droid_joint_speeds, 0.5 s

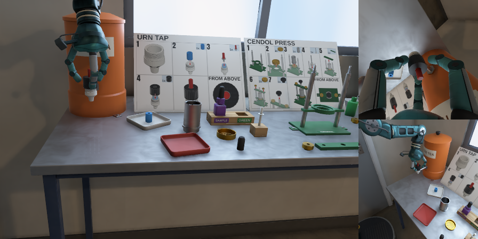R joints -3 45 36 -12 -106 -27, 584 21 147, 20 11 -97, 85 47 22, 49, tips 0 -33 152, 29 16 152, -28 16 152. Torso joints 843. Base. Camera -236 -262 334, 94 2 -34, 4 -100 5

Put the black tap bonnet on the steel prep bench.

[0.08, -0.06, 0.11, 0.96, 0.11, 2.17, 0.67, 0.000, 0.000, 0.000, 0.000, 0.000, 0.000, 0.000, 0.000, 0.000, 0.000, 0.000, 0.000, 0.000]
